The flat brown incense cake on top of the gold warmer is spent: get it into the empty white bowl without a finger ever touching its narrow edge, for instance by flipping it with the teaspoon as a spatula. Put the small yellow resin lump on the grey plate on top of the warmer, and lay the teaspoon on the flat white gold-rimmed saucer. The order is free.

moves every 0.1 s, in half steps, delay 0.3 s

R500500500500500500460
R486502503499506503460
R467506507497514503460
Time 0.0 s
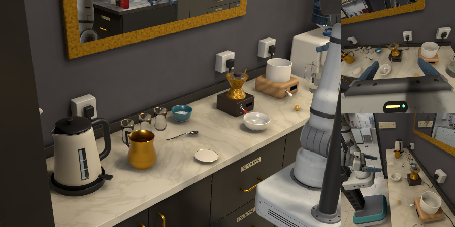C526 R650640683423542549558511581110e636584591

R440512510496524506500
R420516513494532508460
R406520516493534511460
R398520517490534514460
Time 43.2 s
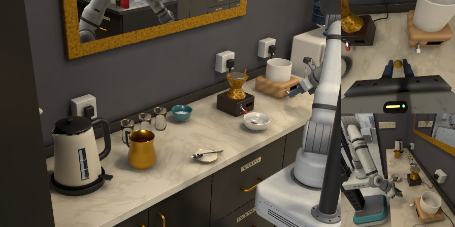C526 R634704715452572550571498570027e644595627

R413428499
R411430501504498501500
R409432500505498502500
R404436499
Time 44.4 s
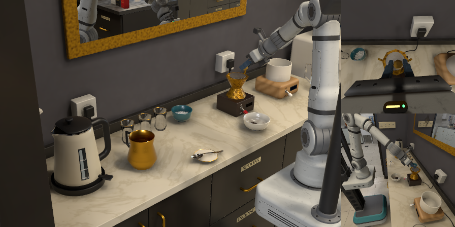C526 R579673714449570550569499572027e623586605

hold
hold
R494512506
R486524513
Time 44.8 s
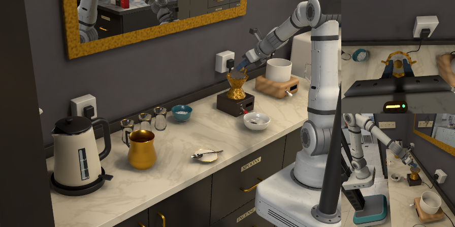C526 R577673714449571549569500572027e622586606

R484530514
R489524510
R495518504
R498516501
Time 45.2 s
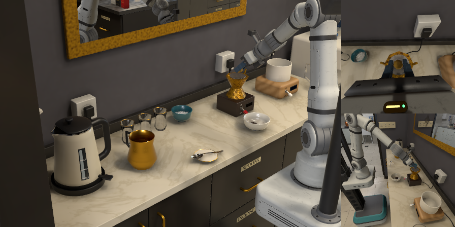C526 R574677716449571549569500572027e621587610

R500510500
hold
hold
hold
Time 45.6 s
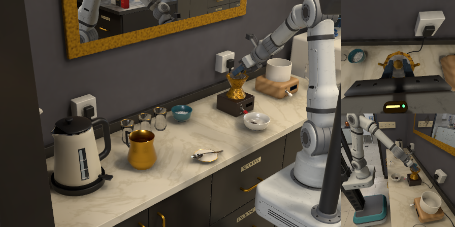C526 R574681716449571549569500572027e620588612

R500500500500500500525
hold
R500500500
hold
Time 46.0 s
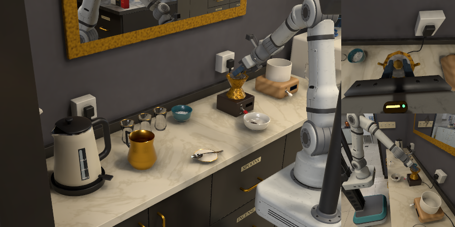C526 R574681716449571549569500572027e620588612

hold
hold
R502496499
R508484493
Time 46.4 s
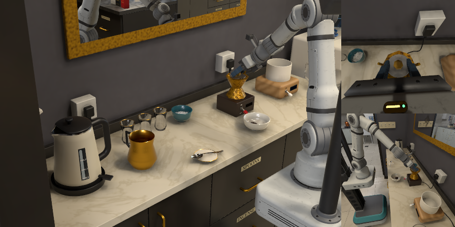C526 R574681716449571549569500572052e620588612

R516468484
R523454475
R530450470
R542450462
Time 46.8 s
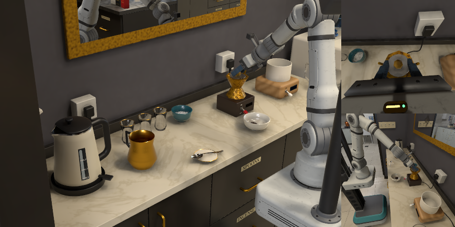C526 R575678715449571549569500572052e621587609

R549450451
R555450445
R552454448
R541464460
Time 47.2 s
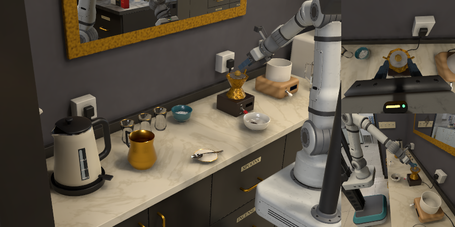C526 R583667708449571549569500572052e625584597

R529476473
R516488486
hold
hold
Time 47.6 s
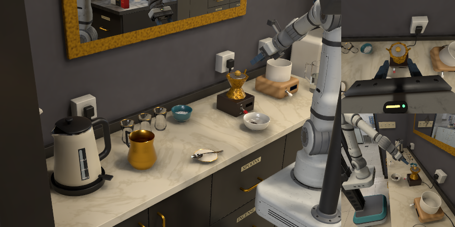C526 R592660699449571549569500572052e627583585

hold
hold
hold
hold
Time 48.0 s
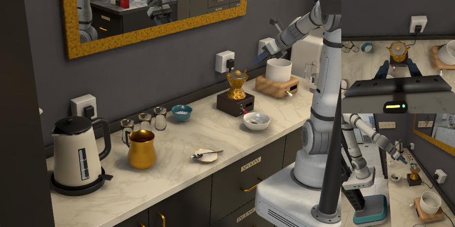C526 R593659698449571549569500572052e627583584

hold
hold
hold
hold
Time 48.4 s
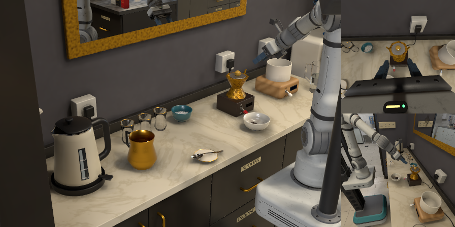C526 R593659698449571549569500572052e627583584

hold
hold
hold
hold
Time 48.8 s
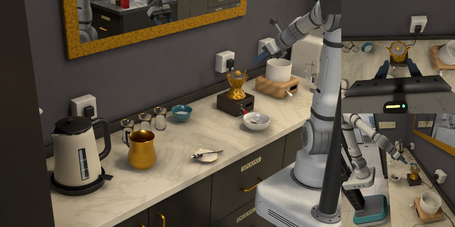C526 R593659698449571549569500572052e627583584

hold
hold
hold
hold
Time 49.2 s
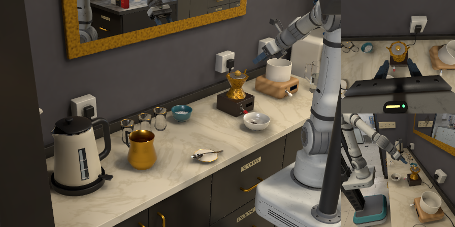C526 R593659698449571549569500572052e627583584

done
